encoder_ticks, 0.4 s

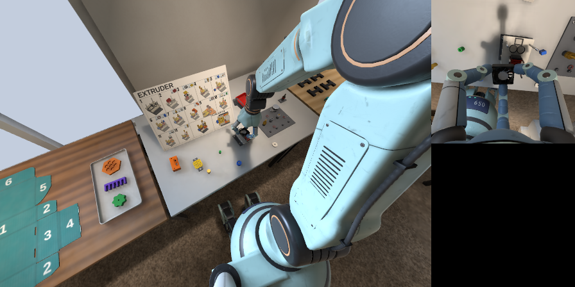R joints 8 9 126 4 35 90, 350 -48 895, 1 1 -100, -19 -98 -1, 40, tips 0 -30 146, 25 15 146, -22 13 145. Torso joints 221. Base. Head -17 61. Camera 38 190 1450, 46 -14 -88, -30 -95 0
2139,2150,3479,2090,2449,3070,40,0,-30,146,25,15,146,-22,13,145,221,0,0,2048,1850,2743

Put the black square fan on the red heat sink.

2183,2175,3467,2094,2438,3097,25,0,-20,143,15,5,141,-14,8,142,221,0,0,2048,1850,2743
